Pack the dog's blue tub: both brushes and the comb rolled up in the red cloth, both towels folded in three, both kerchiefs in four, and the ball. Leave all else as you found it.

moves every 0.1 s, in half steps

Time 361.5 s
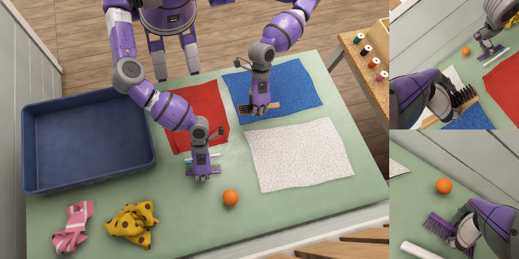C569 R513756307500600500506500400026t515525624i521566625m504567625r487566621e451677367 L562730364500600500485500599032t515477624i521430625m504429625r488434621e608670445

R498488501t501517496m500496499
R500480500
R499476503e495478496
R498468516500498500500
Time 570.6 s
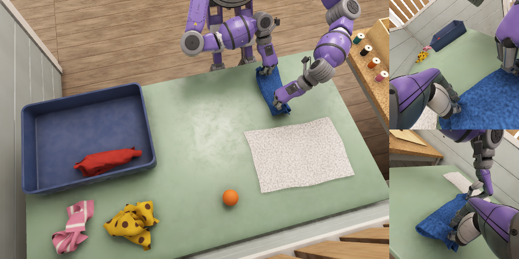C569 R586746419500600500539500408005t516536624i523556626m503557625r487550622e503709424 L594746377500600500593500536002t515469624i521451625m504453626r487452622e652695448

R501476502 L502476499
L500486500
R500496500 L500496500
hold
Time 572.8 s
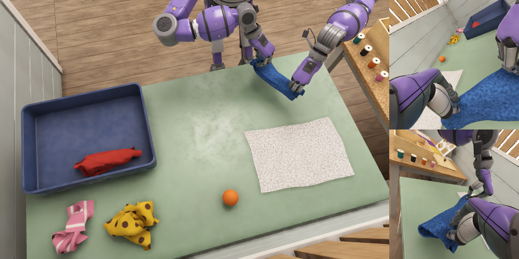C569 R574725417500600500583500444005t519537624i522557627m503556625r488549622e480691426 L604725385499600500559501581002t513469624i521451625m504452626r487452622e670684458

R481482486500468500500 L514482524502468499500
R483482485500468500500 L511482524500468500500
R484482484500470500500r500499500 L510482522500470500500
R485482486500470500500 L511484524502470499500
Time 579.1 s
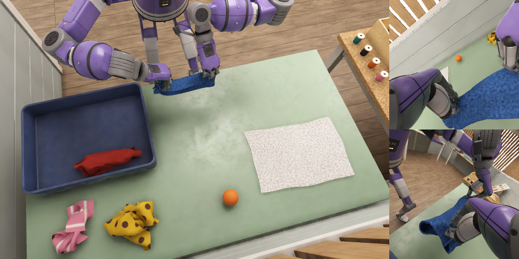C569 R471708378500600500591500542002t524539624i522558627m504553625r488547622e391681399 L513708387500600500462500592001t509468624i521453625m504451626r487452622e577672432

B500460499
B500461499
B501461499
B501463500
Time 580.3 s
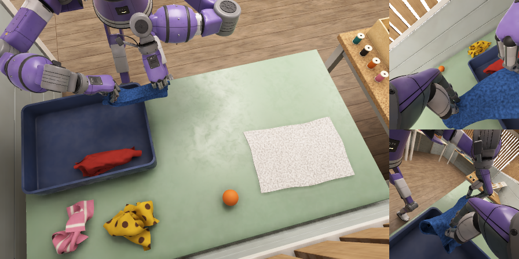C569 R425708367500600500591500541002t524539624i522557627m504553625r488547622e345681389 L467708376500600500462500593001t509468624i521453625m504451626r487452622e531672421

B500473499
B500475499
B500477500
B500479500
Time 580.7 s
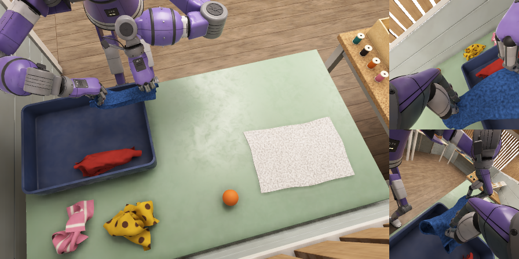C569 R414708365500600500591500541002t524539624i522557627m504553625r488547622e334681386 L456708374500600500462500593001t509468624i521453625m504451626r487452622e520672418

B500481500
B500482500
B500484500
B500486499
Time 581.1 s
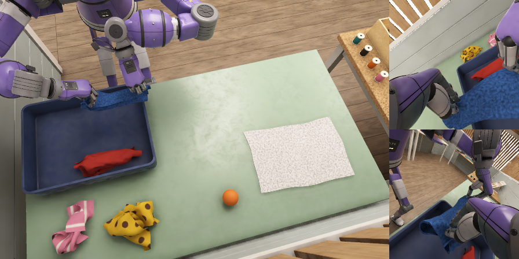C569 R407708363500600500591500541002t524539624i522557627m504553625r488547622e326681385 L449708372500600500462500593001t509468624i521453625m504451626r487452622e512672416

B500488499
B500490500
B500492500
B500494500
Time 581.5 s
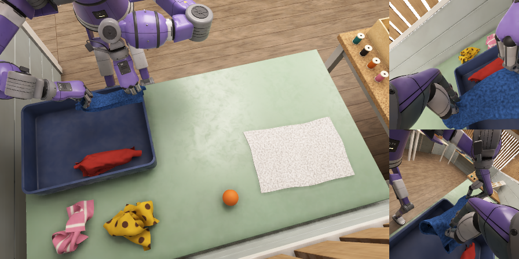C569 R403708362500600500591500541002t524539624i522557627m504553625r488547622e322681384 L445708371500600500463500593001t509468624i521453625m504451626r487452622e508672415

hold
hold
hold
hold
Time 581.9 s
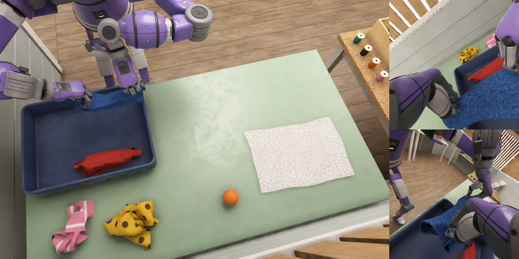C569 R403708362500600500591500541002t524539624i522557627m504553625r488547622e321681384 L445708371500600500463500593001t509468624i521453625m504451626r487452622e507672415

hold
R477516501 L477514501e485488486
R455530501 L453530503e468476471
R444538499 L443538502e459480465
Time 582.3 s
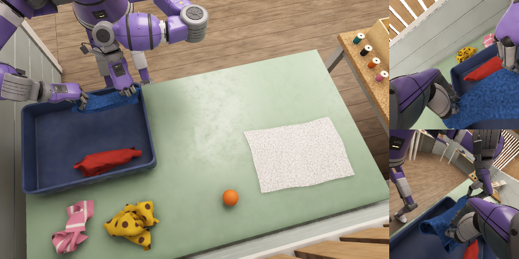C569 R396712362500600500591500541002t524539624i522557627m504553625r488547622e317682386 L438712371500600500463500593001t509468624i521453625m504451626r487452622e504670412

R445540501 L448540501e459498468
R452544501 L455542501
R458546499 L458544502
R470548499 L469548501
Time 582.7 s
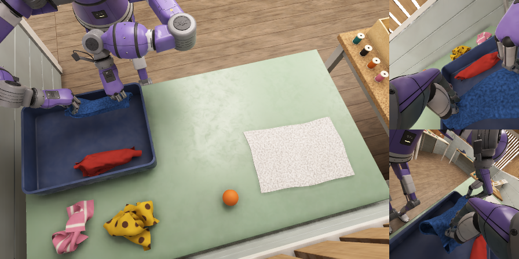C569 R387722363500600500591500541002t524539624i522557627m504553625r488547622e309685393 L428722372500600500463500593001t509468624i521453625m504451626r487452622e495672406

R483546497 L484548501
R493544497 L494544499
R498542497 L499540498
R499538496 L501538497e498514501
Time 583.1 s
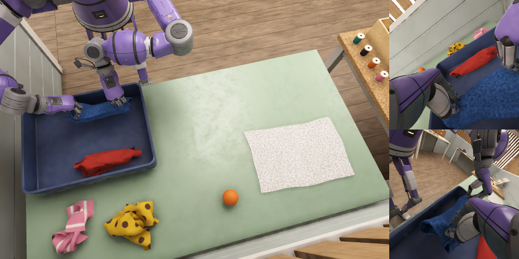C569 R385732362500600500591500541002t524539624i522557627m504553625r488547622e308688395 L427732371500600500463500593001t509468624i521453625m504451626r487452622e492678405

R501536494 L502538496
R500532490 L503532493
R503530486 L502528489
R503526483 L504524485
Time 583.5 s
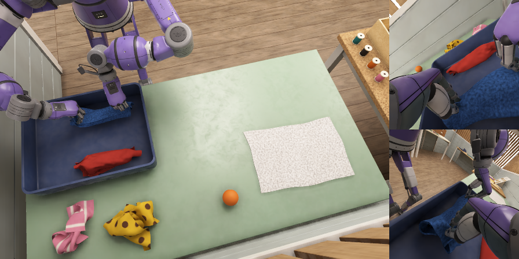C569 R386739359500600500591500541002t524539624i522557627m504553625r488547622e310691395 L427739369500600500463500593001t509468624i521453625m504451626r487452622e492681405

R505522482 L507522481
R505520479 L505520479
R506518477 L506518477
R506518477e517500489 L506516477
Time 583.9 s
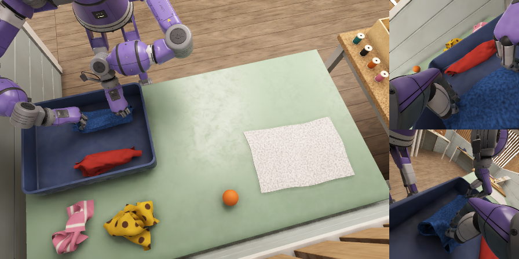C569 R387743355500600500591500541002t524539624i522557627m504553625r488547622e313694393 L428743365500600500463500593001t509468624i521453625m504451626r487452622e492684406

R506516477 L506518477
R504516478 L505518479e499516503
R503516479 L505516479
R505514479 L505514479
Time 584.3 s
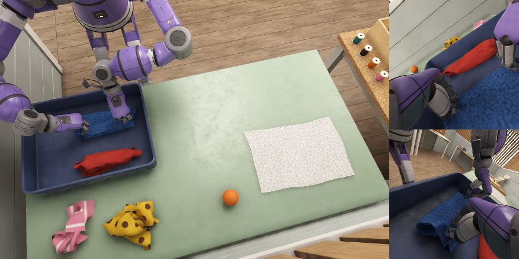C569 R388747350500600500591500541002t524539624i522557627m504553625r488547622e317695390 L430747360500600500463500593001t509468624i521453625m504451626r487452622e492686406

R505514479 L505514479
R505516479 L505514479
R504514478 L505514479
R504512478 L504514478
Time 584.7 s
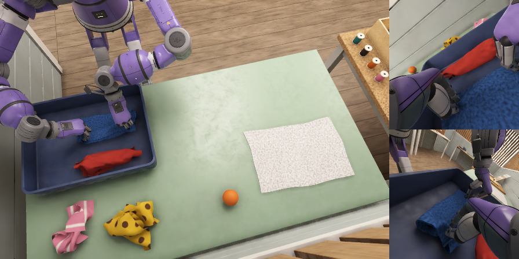C569 R389750345500600500591500541002t524539624i522557627m504553625r488547622e321696388 L431750355500600501463500593001t509468624i521453625m504451626r487452622e491687406

R504512478 L506512477
R504512478 L506512477
R505510479 L505510479
R504506488 L504506488
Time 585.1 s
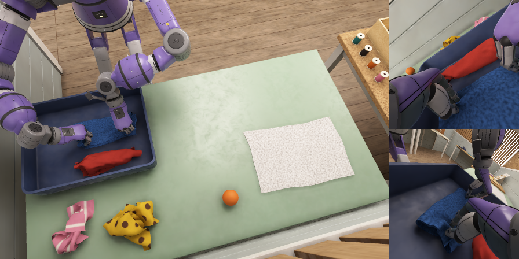C569 R390752341500600500591500541002t524539624i522557627m504553625r488547622e326697386 L432752351500600500463500593001t509468624i521453625m504451626r487452622e490688406

R501504494 L502504496
hold
hold
R499502498t496533484i497475489 L502502499t509466486i498519490m501512493
R496502498t494522490i498484493m500498497r499506501 Lt508476492i499509496m500503496r500494501
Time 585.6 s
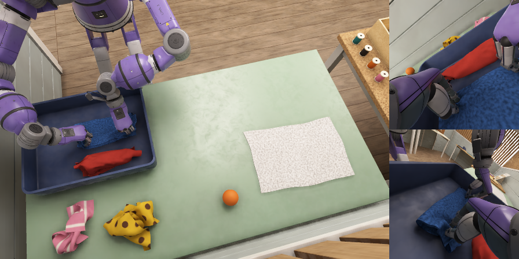C569 R390752341500600500591500541002t524539624i522557627m504553625r488548622e326697386 L432752350500600500463500593001t509468624i521453625m504451627r487452622e490689406

Rt492499498i499503498m500511500r499515501 L502504496t506497499i500486502m499486500r499486501
R496502498t491482500i500518499m500518500r500523500 Lt505513501i500476501m500478499r498472501
Rt491479500i499517498m500518500 L502502499t505517501i500475499r500479500
R497502499t494479500i500515498m500516500r501510499 L502502499t503518501i500478498m501481499r502489499
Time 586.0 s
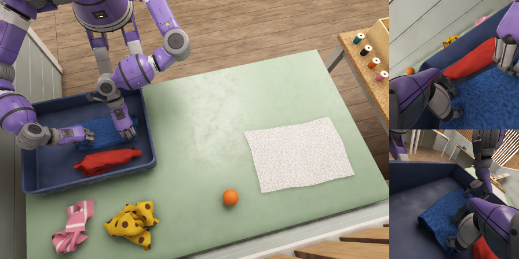C569 R389752340500600500591500541036t515522624i521574625m504572625r487570622e326697386 L432752350500600500463500593034t515478624i521429625m504430625r486426623e490689406

Rt499492500i499509498m500511500r500507499 Lt502512500i500485498m501486499r502496499
R497500499t500499500i500505499m500507500 L501500497i500491499m500489499
Rr500503500 L501500497
R499500498t501510499i500498501m500499500r500499500 L501500497t500489499i500502501m499500500r500501500
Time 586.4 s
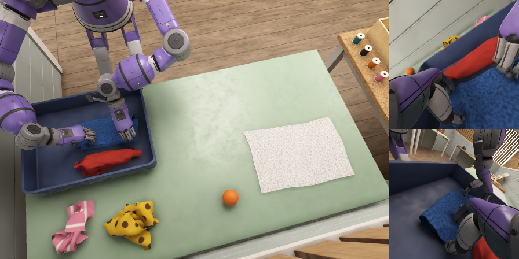C569 R389752340500600500591500541047t514518624i521580624m504580625r487575621e326697386 L432752349500600500463500593054t516486624i521417624m504418624r488424622e490689406

R499500498t502521496i500490500m500494499r500499500 Lt500475496i500512500m500507500
R497500499t500499501i500498501m500499501r500501500 L501500497t502465491i499519499m500511499
Rt500496501i500500501r501500500 Lt502470490i499518498m500510499
R497502499t500505499i500495499m500498500r500497500 L501502497t501486495i500510498m500508499r500503500
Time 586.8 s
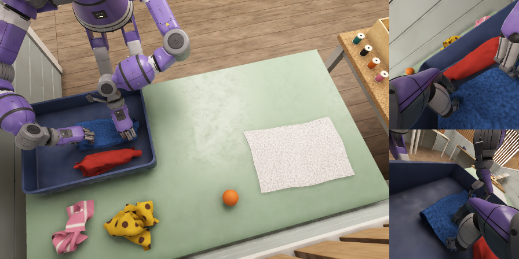C569 R388752340500600500591500541038t515524624i521576625m504578625r488575621e326697386 L432752349500600500463500593012t517456618i520432624m504428624r488425622e490689406

R496502498t501517496i500489499m500494499 L501502497t500499501i500505499m500504500r500506500
Rt501511498i500493499m500496499 Lt499503503i500503500m500503501r500506500
Rt500502500i500498500m500498500r500497500 Lt499505503i500501501m500502501
Rt500496502m500499501r500496500 Lt499505502r500503500
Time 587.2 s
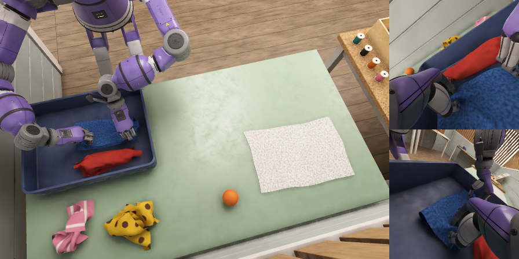C569 R388752340500600500591500541020t516536622i521568624m504573624r487571621e326697386 L432752349500600500463500593015t516461622i521432625m504430625r488432622e490689406

Rt500495502i500501501 Lr500503500
Lt500503501i500499500
Rt499497501m500499500r500498500 Lt500503501
Lt500503501
Lt500503501i500499500
Rt500499500r500499500
Rt500498500 Li500499500
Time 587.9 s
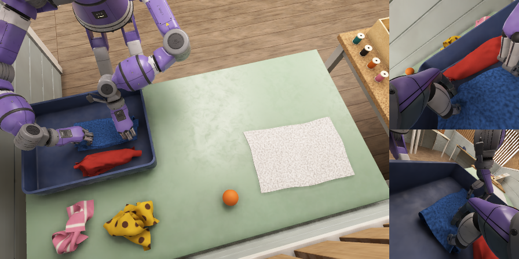C569 R388752340500600500591500541025t515531624i521569625m504572625r487566621e326697386 L432752349500600500463500593021t515467624i521431625m504431625r488434622e489689406

hold
R498496501i500501500 L502496499t500501500
R497484499 L502484499e503484498
R496472498 L502472499i500499500
R496466498t500495501m500498500r500503500 L503466501
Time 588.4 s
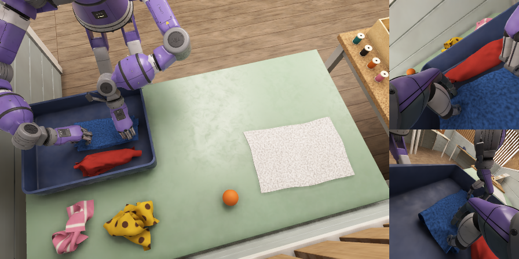C569 R387749340500600500591500541026t515529624i521570625m504572625r487566621e325696386 L433749348500600500463500593023t515468624i521431625m504431625r488434622e490686405

R494462499500502500500t500489501i500505500m500503500r500510500 L501464502t500505501i500501501r500498500
R494450499500508500500 L503450501t500512501i500496501m500495501r500491500
R496444501500516500500e475472505 L505442504500502500500t500512500i500495500m500494500r500490500
R496446501500526500500 L505446504500504500500m500495500
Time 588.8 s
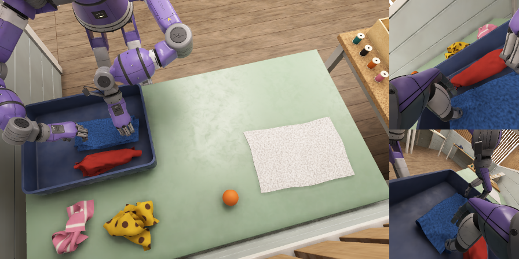C569 R386739339500600499594500535040t515519625i521574625m504575625r487576621e321691386 L433739349500600500463500593036t515478625i521427626m504427625r488427622e492681405

R497456502502532499500 L503458505500504500500
R496464501502534499500 L502466503500504500500e507474500
R496470501500536500500 L503470505502506499500e508476502
R498476501500534500500 L503476505
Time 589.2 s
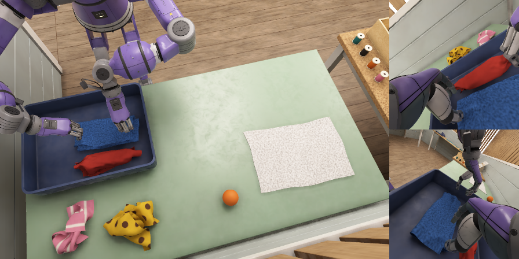C569 R385731340500600500599500510041t515519625i521575625m504575625r487576621e315688390 L434731350500600500467500594041t515481624i521425625m504425625r488424622e494676406

R498478501499534498500 L502478503500504500500
R498482501499534498500 L502480503500504500500
R498482501500534500500 L501482504500504500500
R498484501502534499500 L501484504500504500500
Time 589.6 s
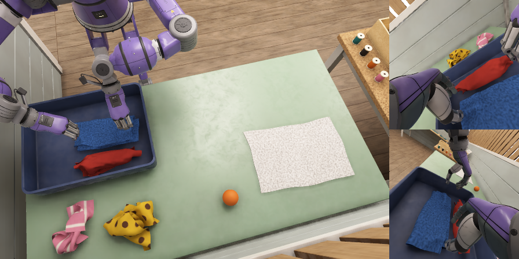C569 R385727340500600500599500488041t515519625i521575625m504575625r487576621e309686393 L435727351500600500469500595041t515481624i521425625m504425625r488424622e496674406

R498484501502534499500 L502486503500504500500
R498486501500534500500 L502486503500504500500
R499486503500534500500 L502486503500504500500
R499488503500534500500 L502486503500504500500
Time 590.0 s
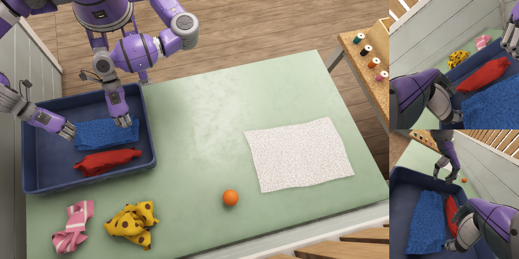C569 R385723340500600500591500460041t515519625i521575625m504575625r487576621e306684396 L435723352500600500472500596041t515481624i521425625m504425625r488424622e497673407

R498488501500534500500e488486508 L501488504500504500500
R498488501500534500500e488488508 L501488504500506500500
R499490503500534500500e493492504 L502490503
R499490503500534500500 L503490505501504502500
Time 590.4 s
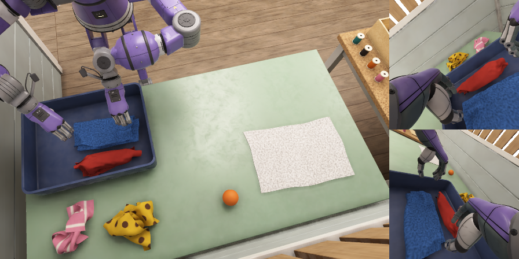C569 R384721341500600500578500437041t515519625i521575625m504575625r487576621e304682397 L435721352500600500476500597041t515481624i521425625m504425625r488424622e499671408

R500490500500530500500 L501492504501504502500
R500494500500518500500 L501494502500502500500
L500498500
hold
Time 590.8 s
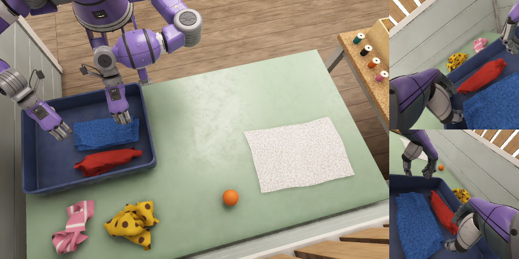C569 R384719341500600500568500427041t515519625i521575625m504575625r487576621e304681397 L435719353500600500477500597041t515481624i521425625m504425625r488424622e499671409

hold
hold
B501502500
B501504500
B502507500
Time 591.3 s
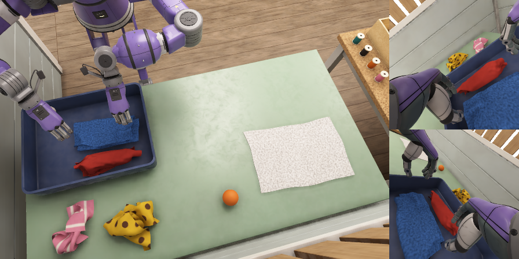C569 R385719341500600500568500427041t515519625i521575625m504575625r487576621e305681397 L436719353500600500477500597041t515481624i521425625m504425625r488424622e500671409

B503509500
B504511500
B505514500
B505517500
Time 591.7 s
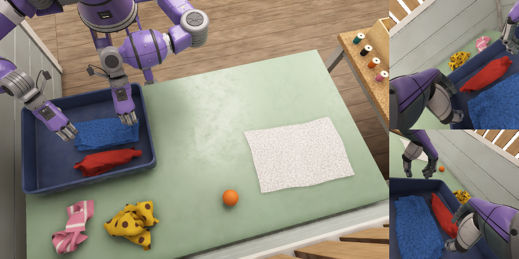C569 R391719340500600500568500427041t515519625i521575625m504575625r487576621e310681396 L442719352500600500477500597041t515481624i521425625m504425625r488424622e505671408

B506518500
B507521501
B508523501
B508525500
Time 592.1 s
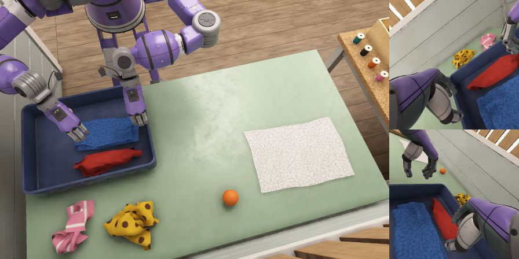C569 R401719339500600500568500427041t515519625i521575625m504575625r487576621e319681395 L452719351500600500477500597041t515481624i521425625m504425625r488424622e515671407

B509526500
B509528500
B510530500
B511532500
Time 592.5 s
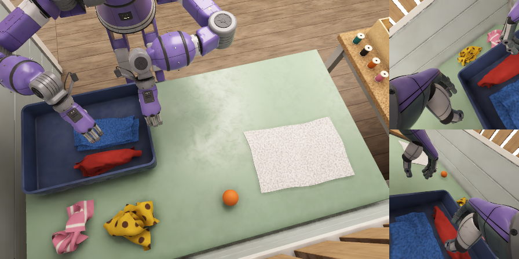C569 R414719338500600500568500427041t515519625i521575625m504575625r487576621e332681394 L465719350500600500477500597041t515481624i521425625m504425625r488424622e527671406

B511533501
B511535501
B512536500
B512537500
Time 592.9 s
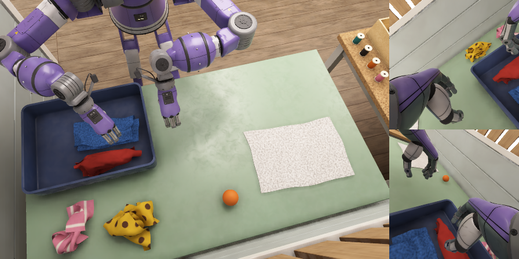C569 R431719337500600500568500427041t515519625i521575625m504575625r487576621e348681392 L482719349500600500477500597041t515481624i521425625m504425625r488424622e543671405

B512537500
B513538500
B513539501
B513540501
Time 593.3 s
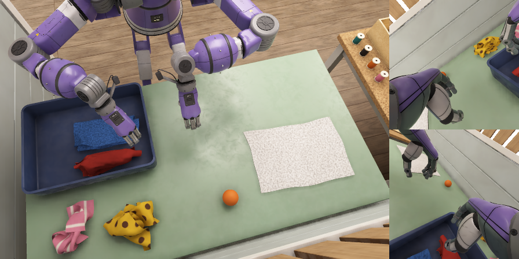C569 R449719335500600500569500427041t515519625i521575625m504575625r487576621e366681391 L500719347500600500477500597041t515481624i521425625m504425625r488424622e561671403

B513540500
B513540500
B513540501
B513539501
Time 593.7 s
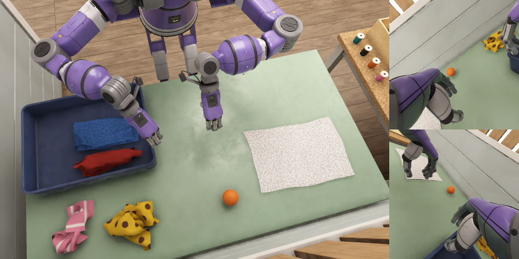C569 R468719333500600500569500427041t515519625i521575625m504575625r487576621e385681389 L519719346500600500477500597041t515481624i521425625m504425625r488424622e580671402

B513539500
B513539500
B513538500
B513538500
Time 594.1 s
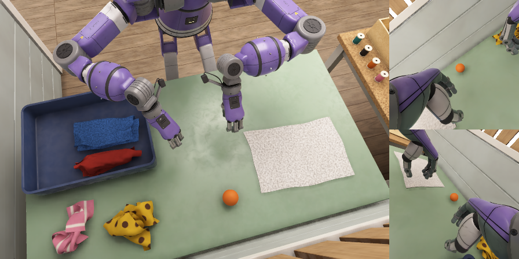C569 R485719331500600500569500427041t515519625i521575625m504575625r487576621e402681387 L536719344500600500477500597041t515481624i521425625m504425625r488424622e598671400

B512537500
B512536501
B512534501
B511533500
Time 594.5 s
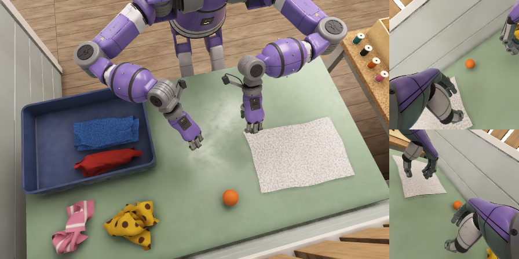C569 R502719330500600500569500427041t515519625i521575625m504575625r487576621e419681385 L553719342500600500476500597041t515481624i521425625m504425625r488424622e614671399

B510532500
B510530500
B509528501
B509526500
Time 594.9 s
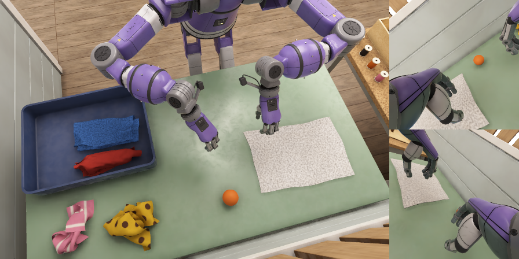C569 R516719329500600500569500428041t515519625i521575625m504575625r487576621e433681384 L566719341500600500476500597041t515481624i521425625m504425625r488424622e628671397

B508525500
B508523500
B507521501
B506518500
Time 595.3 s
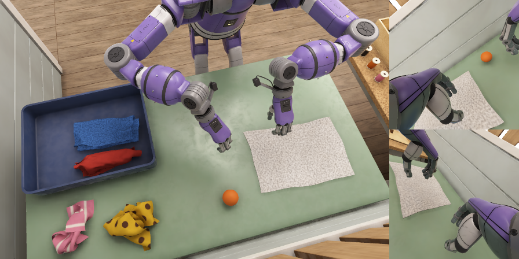C569 R526719328500600500569500428041t515519625i521575625m504575625r487576621e444681383 L577720340500600500476500597041t515481624i521425625m504425625r488424622e639671397

B505516500
B504514500
B504511500
B503508500
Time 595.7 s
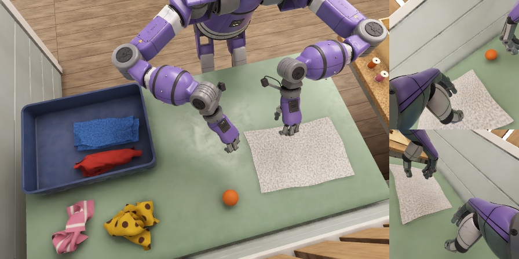C569 R532719327500600500569500428041t515519625i521575625m504575625r487576621e450681382 L583719340500600500476500597041t515481624i521425625m504425625r488424622e646671396

B502506500
B501504500
hold
B500501500
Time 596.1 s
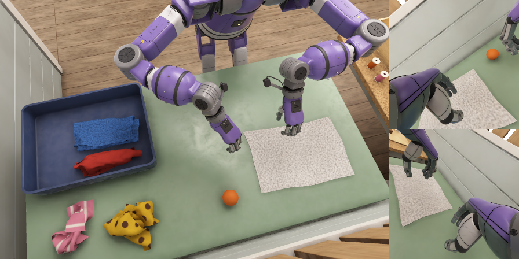C569 R533719327500600500569500428041t515519625i521575625m504575625r487576621e452681382 L584719340500600500476500597041t515481624i521425625m504425625r488424622e647671396

B501501500
B501502500
B501503500
B501504500
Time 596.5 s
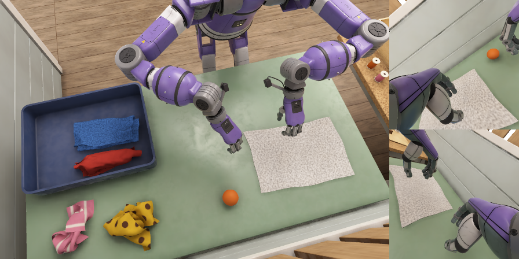C569 R534719327500600500569500428041t515519625i521575625m504575625r487576621e453681382 L585719340500600500476500597041t515481624i521425625m504425625r488424622e648671396

B502505500
B502506500
B502507500
B502507500
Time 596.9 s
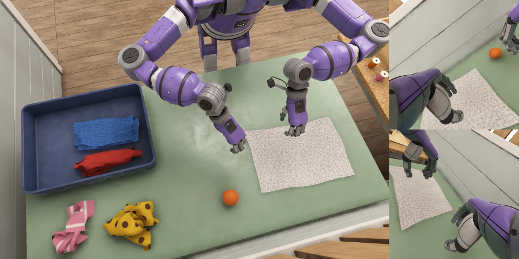C569 R537719327500600500569500428041t515519625i521575625m504575625r487576621e456681382 L588719339500600500476500597041t515481624i521425625m504425625r488424622e651671396

B502507500
B503508501
B503509501
B503509500
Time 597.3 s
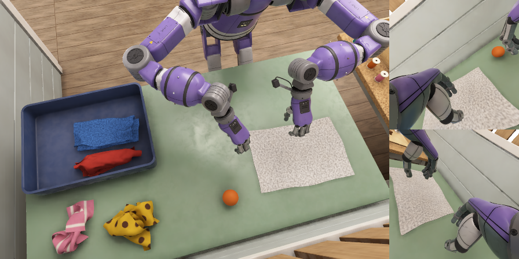C569 R541719326500600500569500428041t515519625i521575625m504575625r487576621e459681381 L592720339500600500476500597041t515481624i521425625m504425625r488424622e655671395

B503509500
B503510500
B503510500
B504510500
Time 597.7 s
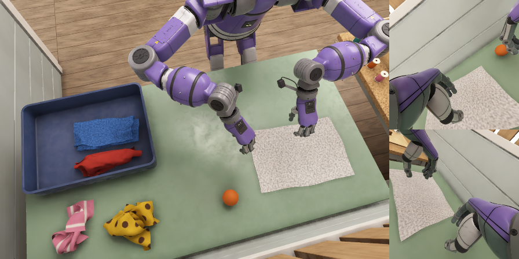C569 R545719326500600500569500428041t515519625i521575625m504575625r487576621e464681381 L596719339500600500476500597041t515481624i521425625m504425625r488424622e659671395

B504510500
B503510500
B503510500
B503510500
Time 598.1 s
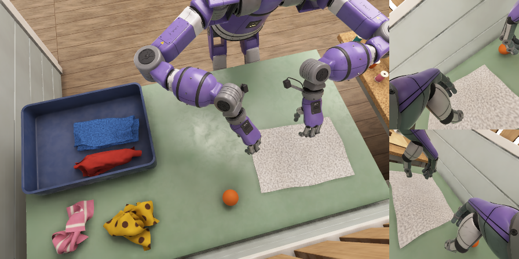C569 R550719326500600500569500428041t515519625i521575625m504575625r487576621e468681381 L601719338500600500476500597041t515481624i521425625m504425625r488424622e664671395

B503510500
B503509500
B503509500
B503509500
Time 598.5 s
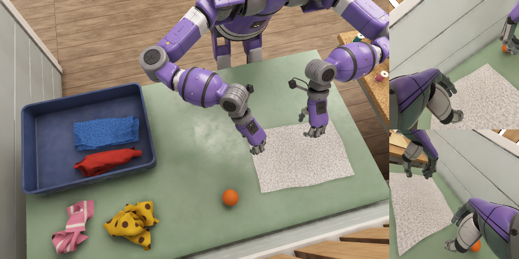C569 R554719325500600500569500428041t515519625i521575625m504575625r487576621e473681380 L605719338500600500476500597041t515481624i521425625m504425625r488424622e668671394

B503508500
B503507500
B502507500
B502506500
